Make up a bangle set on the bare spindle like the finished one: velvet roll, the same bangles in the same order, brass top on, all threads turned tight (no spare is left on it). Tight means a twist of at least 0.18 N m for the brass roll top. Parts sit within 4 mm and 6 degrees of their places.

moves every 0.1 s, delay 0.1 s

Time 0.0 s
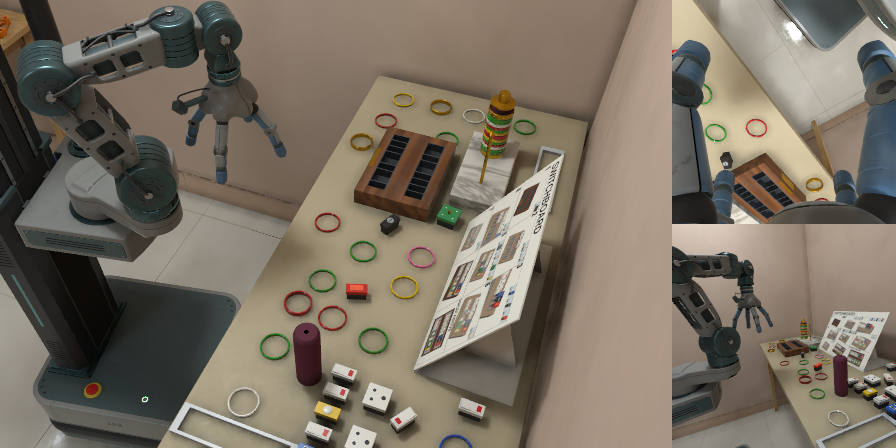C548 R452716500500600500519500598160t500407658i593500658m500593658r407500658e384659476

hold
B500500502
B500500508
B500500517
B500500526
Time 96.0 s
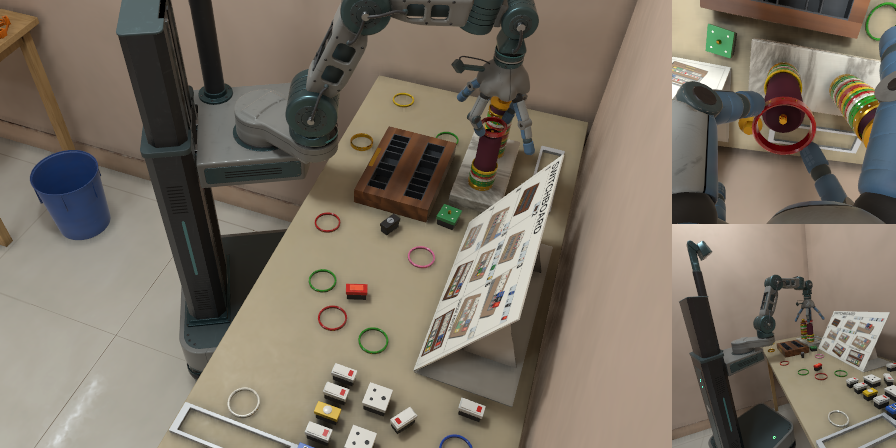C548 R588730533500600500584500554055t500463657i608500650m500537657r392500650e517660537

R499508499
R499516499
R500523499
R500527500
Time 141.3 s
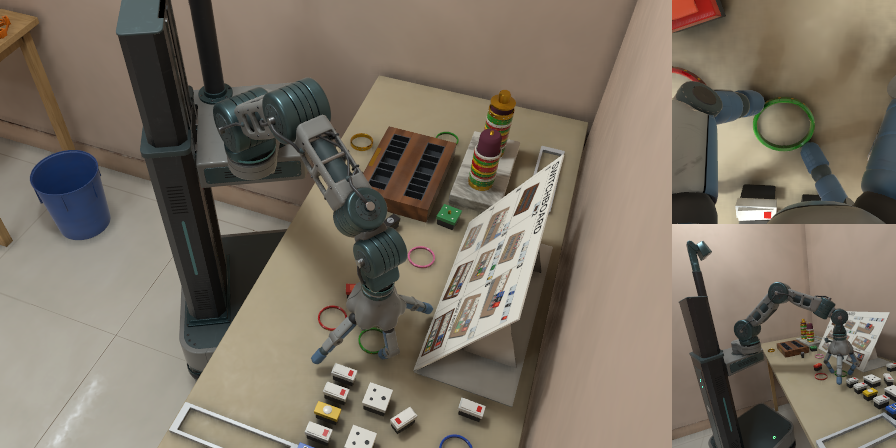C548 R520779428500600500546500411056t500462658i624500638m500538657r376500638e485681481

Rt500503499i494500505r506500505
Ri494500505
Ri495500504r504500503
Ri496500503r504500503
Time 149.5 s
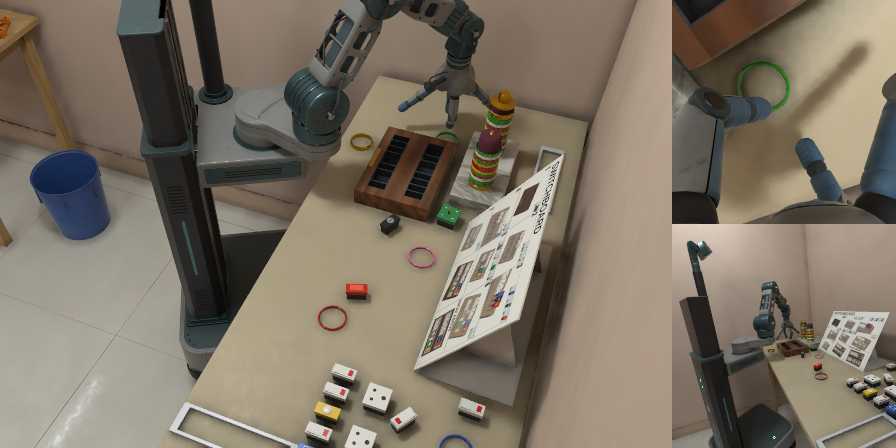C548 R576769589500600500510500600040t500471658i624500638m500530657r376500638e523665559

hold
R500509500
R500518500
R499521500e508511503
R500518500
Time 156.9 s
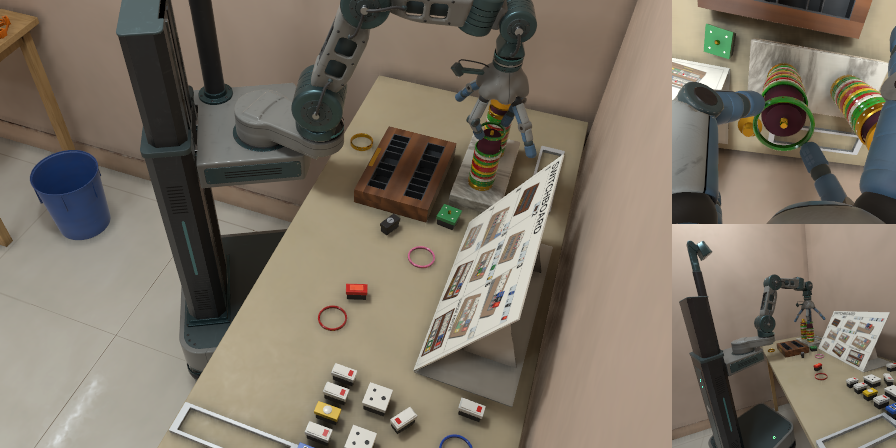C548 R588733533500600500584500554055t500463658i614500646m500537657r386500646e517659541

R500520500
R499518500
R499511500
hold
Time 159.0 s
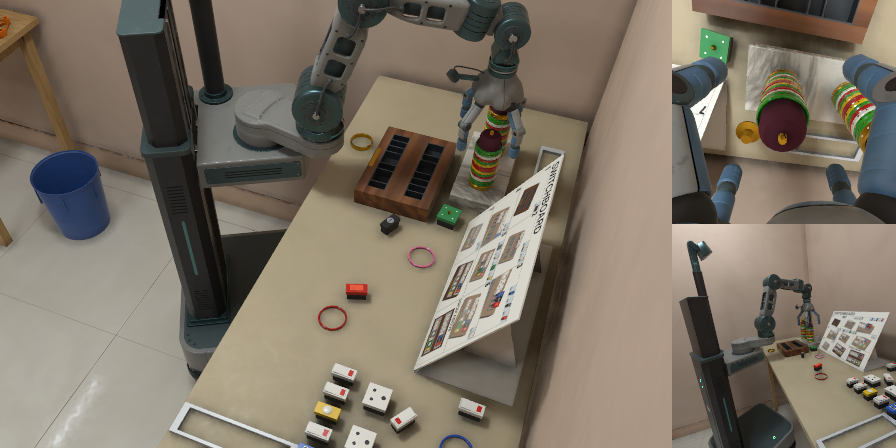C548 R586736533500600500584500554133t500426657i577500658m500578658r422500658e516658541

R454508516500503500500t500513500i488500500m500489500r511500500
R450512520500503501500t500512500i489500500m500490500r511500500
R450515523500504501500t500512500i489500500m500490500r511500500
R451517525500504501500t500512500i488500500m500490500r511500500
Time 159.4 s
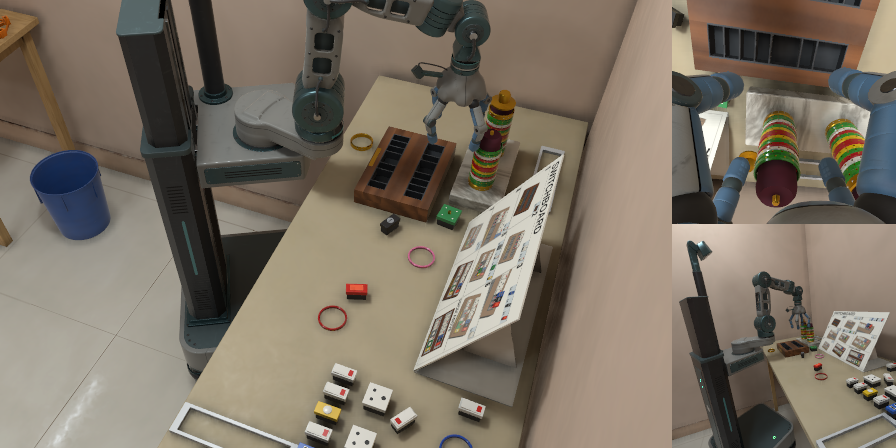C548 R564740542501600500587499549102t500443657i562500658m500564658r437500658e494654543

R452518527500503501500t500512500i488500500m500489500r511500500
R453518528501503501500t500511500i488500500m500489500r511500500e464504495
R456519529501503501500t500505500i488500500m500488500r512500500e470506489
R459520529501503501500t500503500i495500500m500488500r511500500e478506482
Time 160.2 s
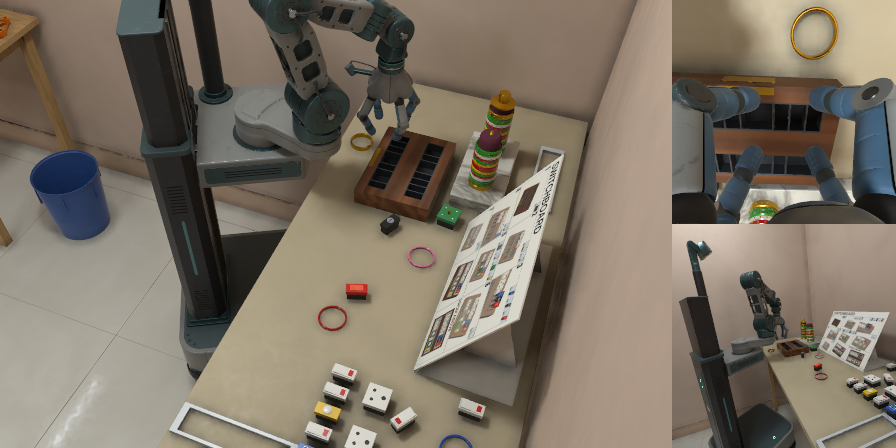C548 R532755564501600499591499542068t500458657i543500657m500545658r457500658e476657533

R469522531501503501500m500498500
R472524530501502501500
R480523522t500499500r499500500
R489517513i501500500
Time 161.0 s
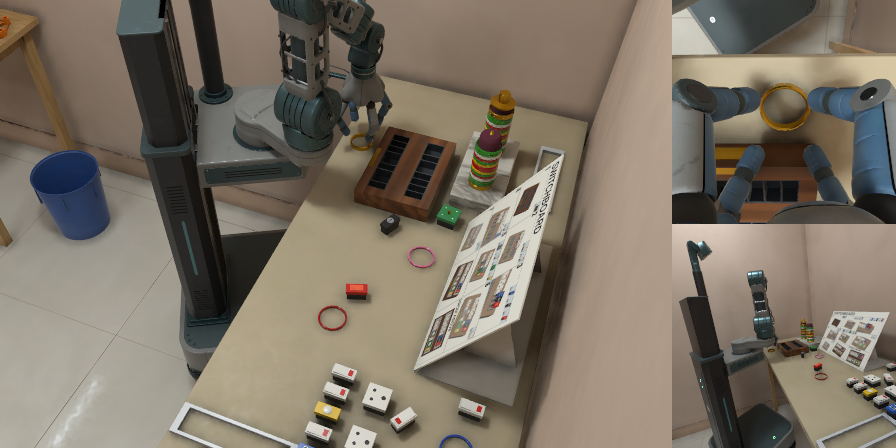C548 R519768578500600500592500539064t500458657i542500658m500542657r458500657e487654535

R501505500
R500514500
R500521500
R500522500e509505518
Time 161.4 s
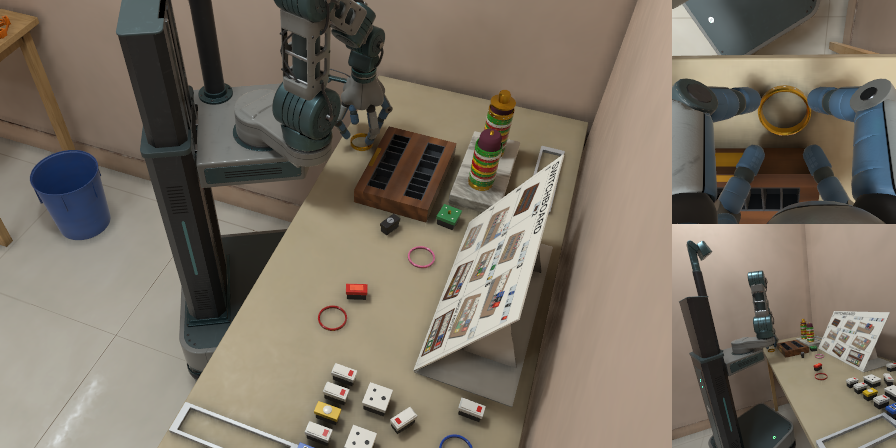C548 R519772578500600500592500539064t500458657i542500658m500542657r458500657e488654538

R500519500e506506515
R500513500e504505510
R500508501t500505500i495500500m500495500r505500500e503503505
R500505500e501503503
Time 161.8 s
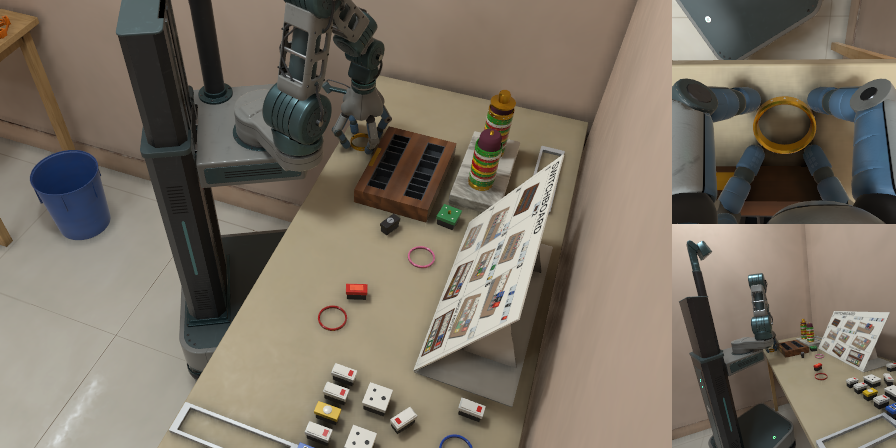C548 R519779578500600500592500539064t500458657i542500658m500542657r458500657e491656544

R500504499t500505500i495500500m500495500r505500500e500502502
R500503499t500504500i495500500m500496500r505500500e499502502
Rt500502499i497500499m500496499r503500499e499502501
R500502500t500506498i493500497m500490497r509500497
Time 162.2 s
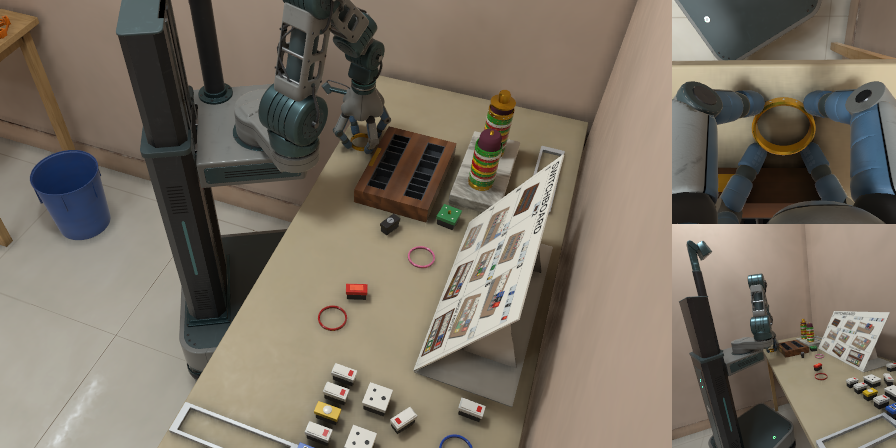C548 R519779578500600500592500539056t500463657i537500657m500538658r462500658e491657544

R501496499t500509497i487500496m500485495r515500495
R501483498t500509497i487500496m500484495r515500495e487498488
R505468496500499500500m500485495e480496479
R511456493500498500500
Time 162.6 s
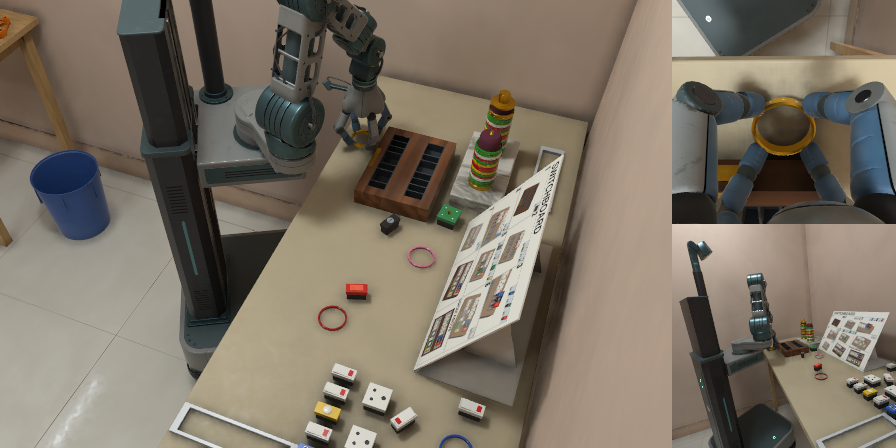C548 R519775578500600500592500539053t500464657i536500657m500536657r463500657e488656542

R520451489500498500500
R527452484500497500500
R532456479499497500500
R536460477499497501500
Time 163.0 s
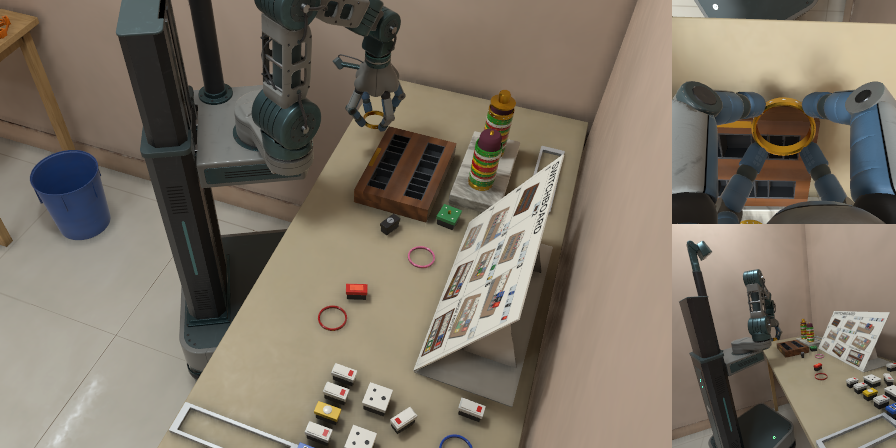C548 R528755572501600501590499543053t500464657i536500657m500536657r463500657e480655532

R539464476499497501500
R542468474499497500500
R544472473499497499500
R545475472
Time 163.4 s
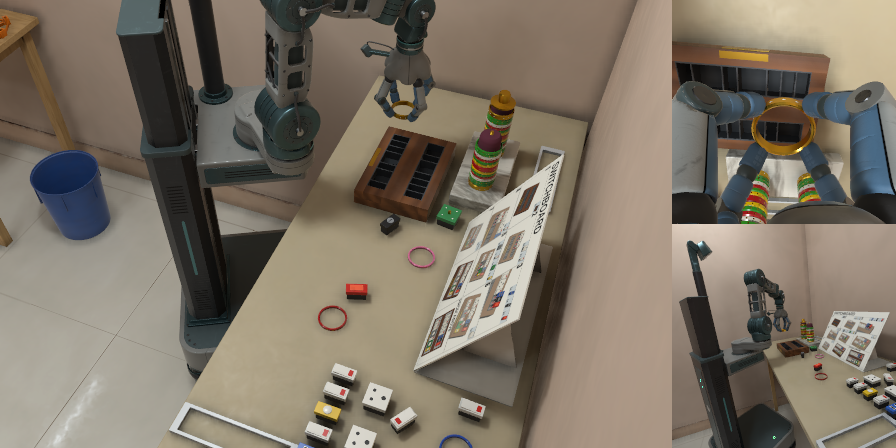C548 R544740561500600500588500547053t500464657i536500657m500536657r463500657e481655531

R547478471500497500500
R548480470500497500500
R548484470499497499500
R549487470499497499500
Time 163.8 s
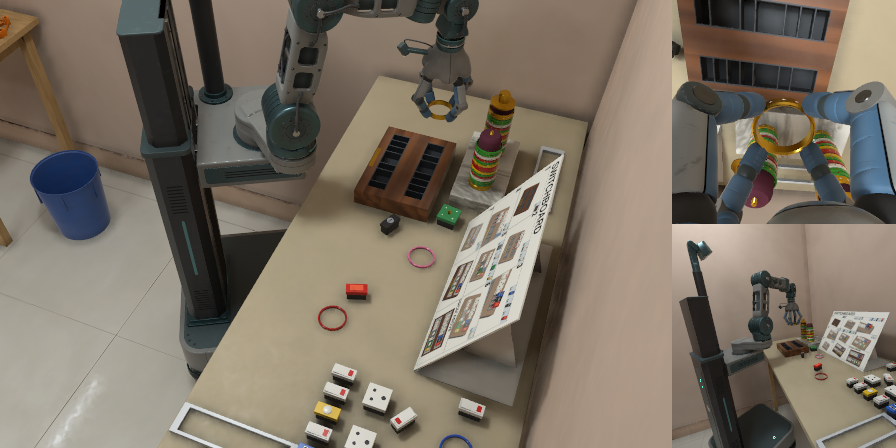C548 R566730547500600501586500551053t500464657i536500657m500536657r463500657e496657533

R549490470499497499500
R547495471
R539501476499498499500
R527507484
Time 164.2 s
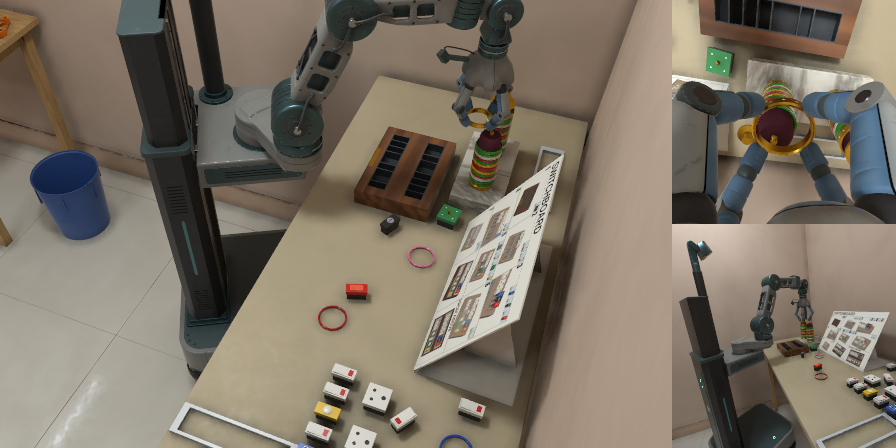C548 R585727535500600500584500554053t500464657i536500657m500536657r463500657e513662533

R515509492
R506505497
hold
hold
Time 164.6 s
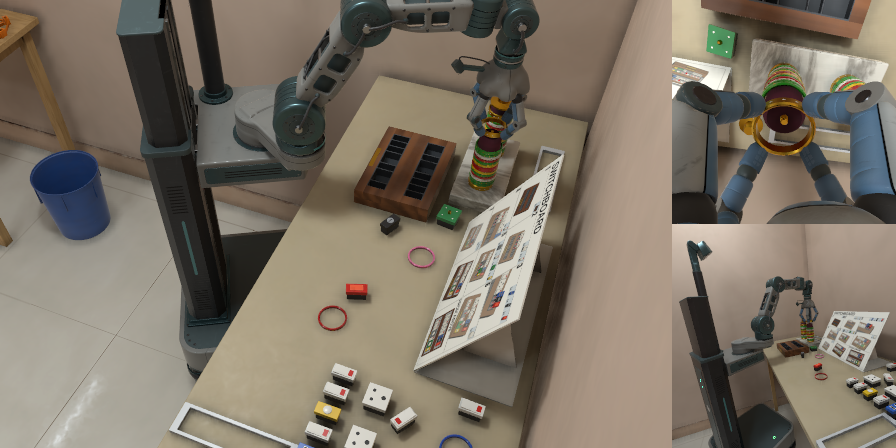C548 R588730532500600500584500554053t500464657i536500657m500536657r463500657e516663532

R500506501
R500512501m499485495
R500516501m499485495
R500516500m499485495
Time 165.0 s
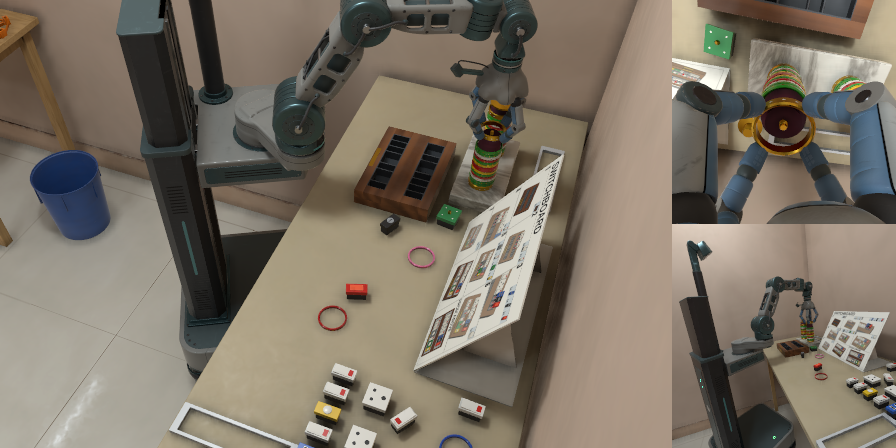C548 R588733533500600500584500554053t500464657i536500657m500536657r463500657e516664532

R500515500m499485495
R500514500t500506498i491500497m499488496r510500497
R500510501t500502499i497500499m500496499r504500499e501505497
R500505500t500499500i501500500m500501500r499500500e501504497
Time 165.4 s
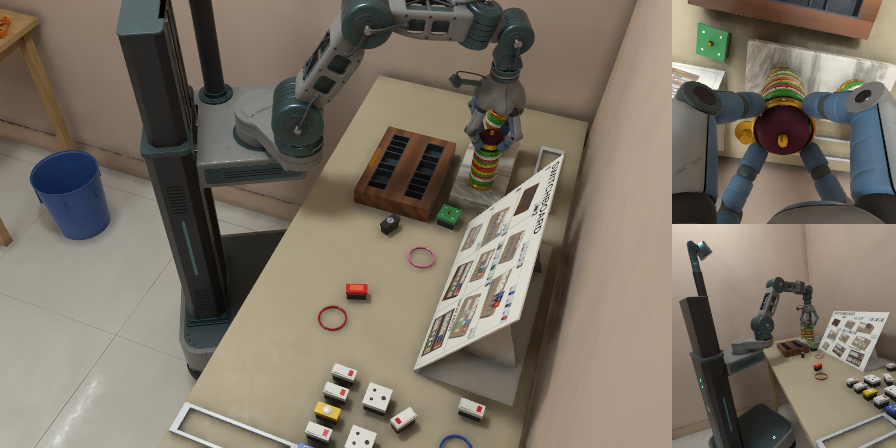C548 R588740533500600500584500554054t500463657i536500657m500537657r463500657e517665532

Rt500497500i503500500m500503500r497500500
Ri503500500m500503500r497500500
Rt500498500
Ri502500500m500502500
R500498500t500498500i502500500m500502500r499500500
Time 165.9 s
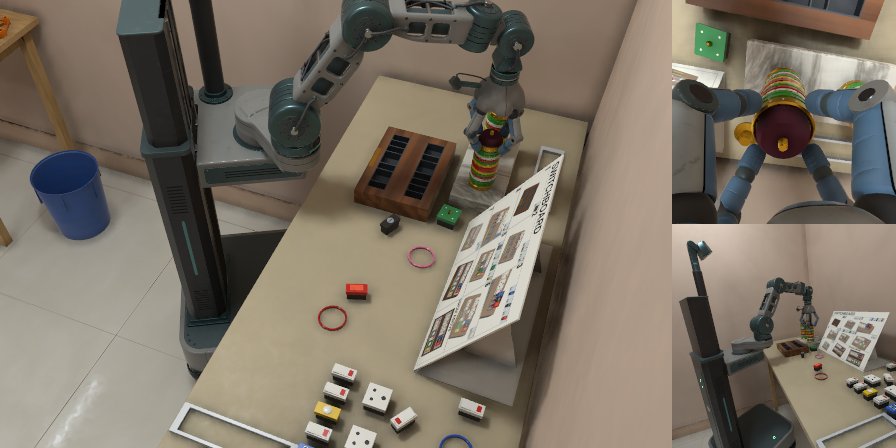C548 R588740533500600500584500554060t500460657i539500657m500540657r460500657e517665531

R500488500
R501477500500501500500t500499500
R505471500500502500500t500499500r499500500
R511472499500503500500t500504501i495500501m500494501r505500501
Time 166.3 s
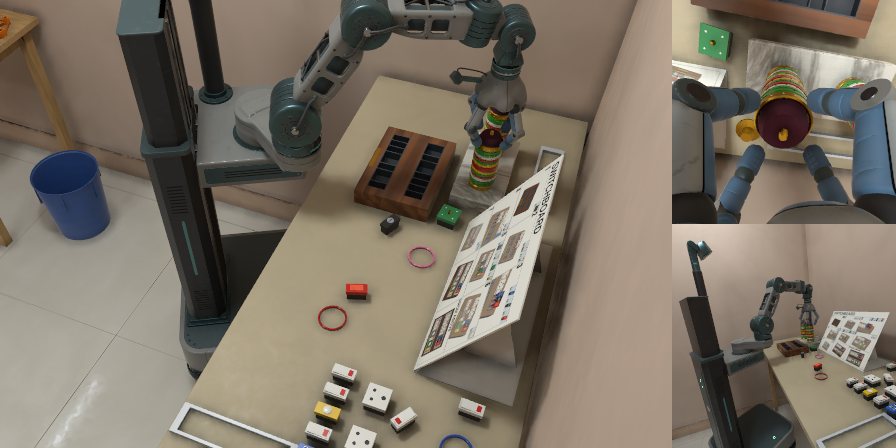C548 R589734533500600500585500553064t500459657i541500657m500542657r459500657e517664532

R518483498500504501500t500510501i489500501m500489501r511500501
R524496495500504501500t500510500m500493500r510500500
R529512490500505500500t500505498i492500497m500491497r509500497
R532523485500506500500t500503500i498500500m500497500r502500500
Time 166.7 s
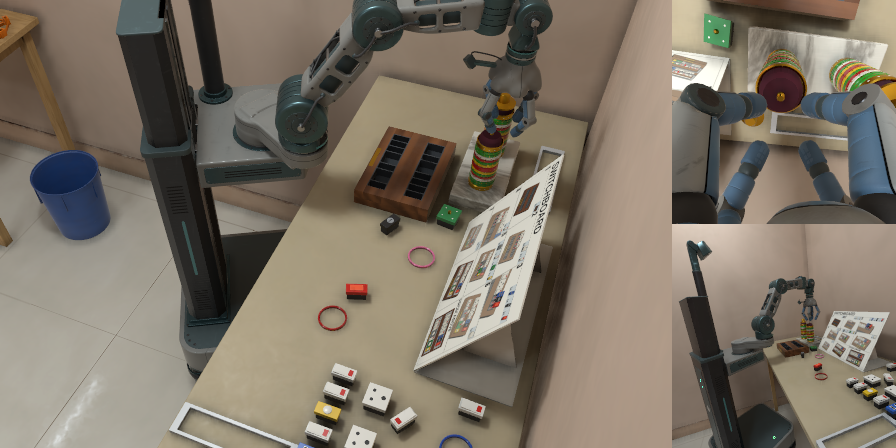C548 R595728531500600500587500549048t500467657i533500658m500534658r467500658e524667533

R530532481500506500500t500505499i491500497m500490497r509500497
R526537479500506499500t500511496i483500493m500483493r517500493
R521538478500506499500t500499501i501500501m500501501r499500501
R517536478500506499500i508500503m500507503r492500503
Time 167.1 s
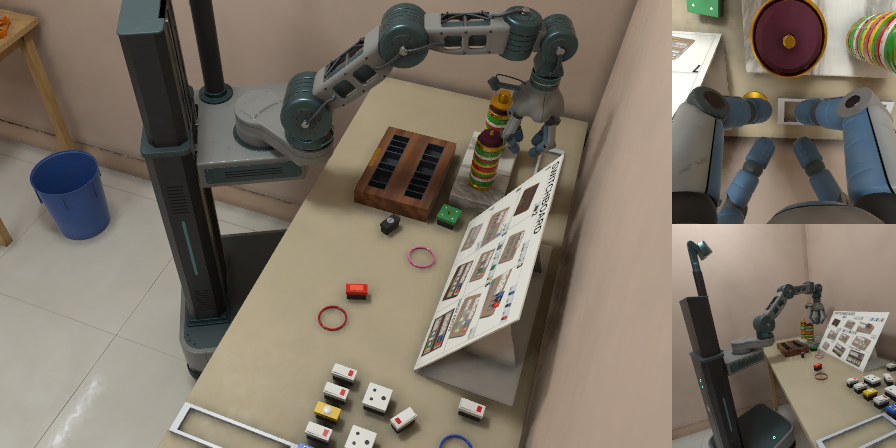C548 R609742523499600500591501541025t500476654i520500653m500520653r480500653e538678530

R514535479499506499500m500510504
R510533480499505499500
R507531482500504499500e508519489
R506529484500504499500
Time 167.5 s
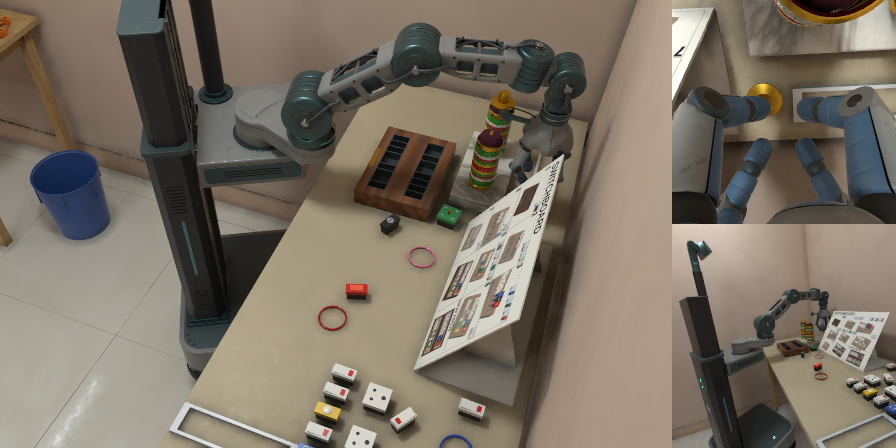C548 R613754515499600500594501534041t500470658i530500657m500529657r470500657e543684528

R503526488500503499500
R502521492
R501512496500501500500
R500504498
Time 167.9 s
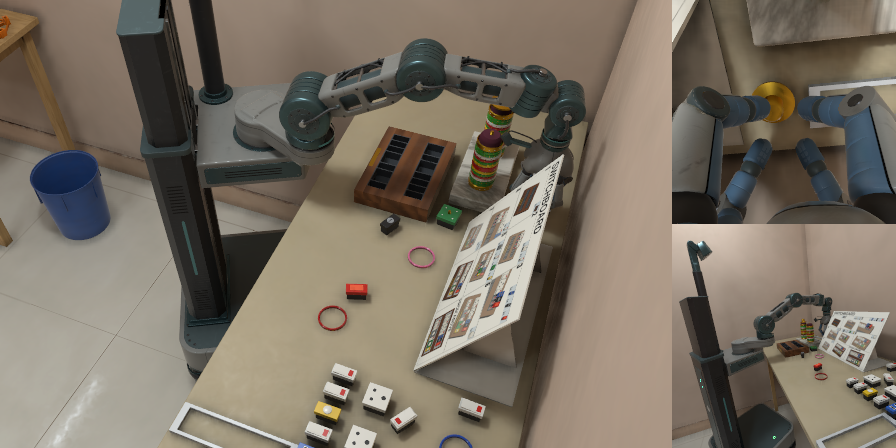C548 R615765510500600500595500530042t500469658i530500657m500530657r470500657e545690524

hold
hold
R499506498
R498513496
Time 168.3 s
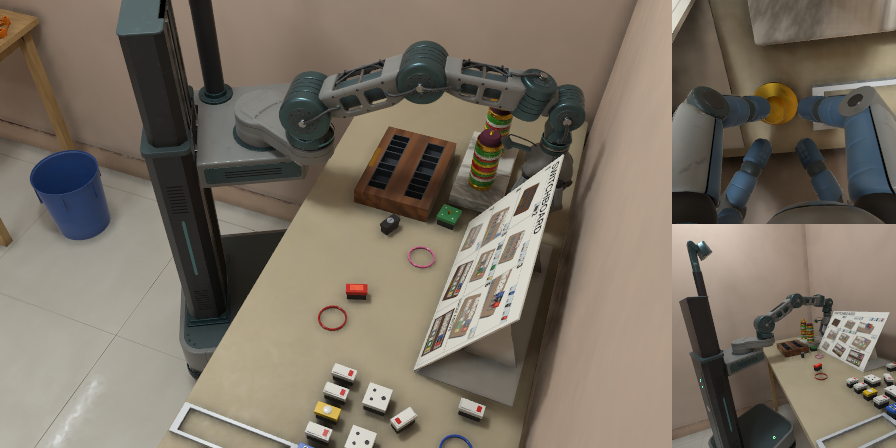C548 R615767509500600500595500530042t500469658i530500657m500530657r470500657e545691524

R498517495
R498517495
R498516497
R499513498
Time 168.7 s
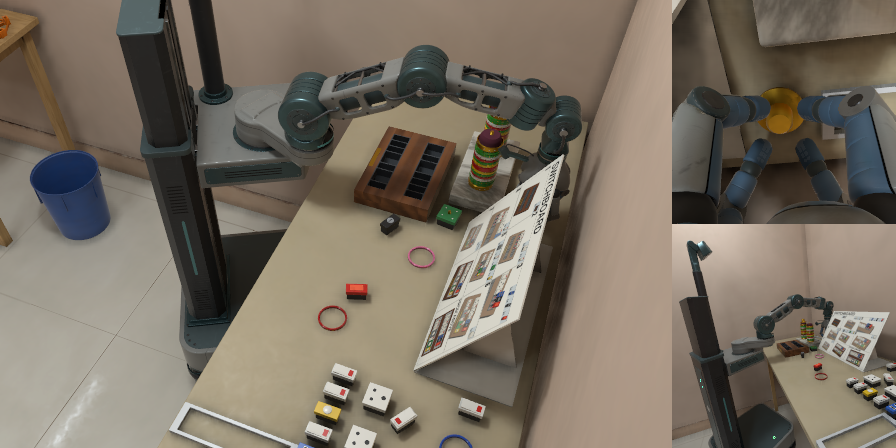C548 R614773507500600500595500530042t500469658i530500657m500530657r470500657e546693523

R499508499
hold
hold
Rt500506500i495500500m500494500r505500500
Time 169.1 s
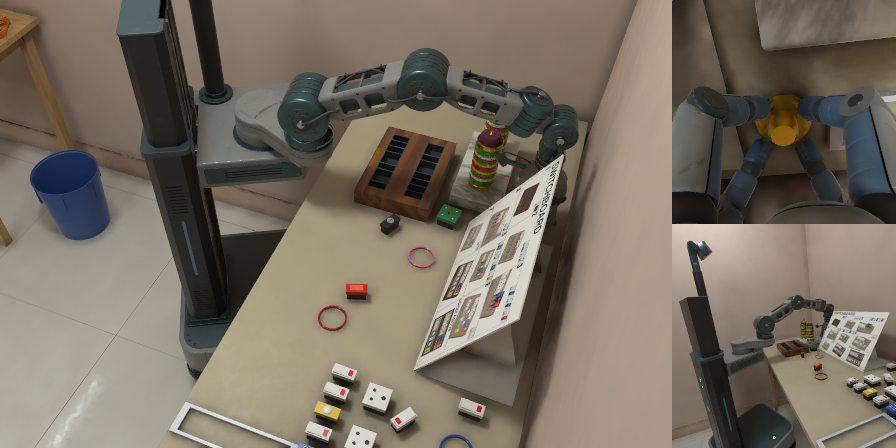C548 R614777507500600500595500530042t500469658i530500657m500530657r470500657e546694522

Rt500512500i489500500m500488500r511500500
Rt500512500i488500500m500488500r511500500
Rt500506500i495500500m500495500r505500500
Rt500500499i498500500m500500499r499500500
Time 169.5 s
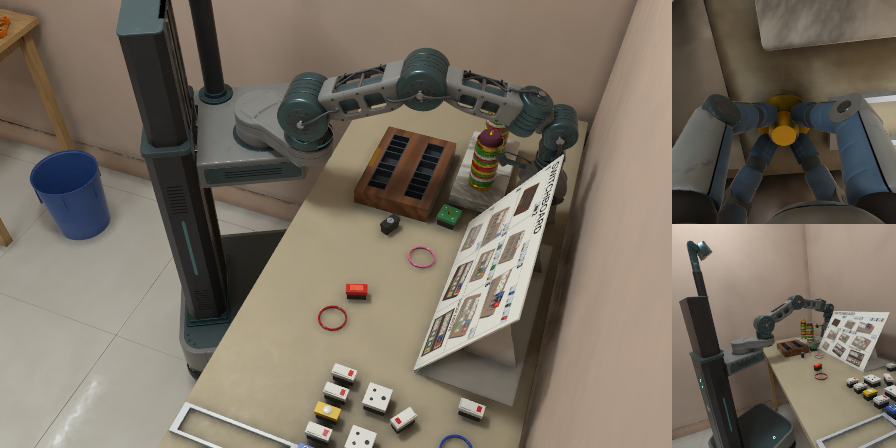C548 R614776507500600500595500530024t500479659i521500658m500522658r478500658e546694522

Rt500506497i493500497m500491496r507500497
Rt500511494i486500493m500484492r515500493
Rt500514493i482500490m500479490r520500490
R501498500m500480490
R503491501499498500500t500513494i483500491r518500491
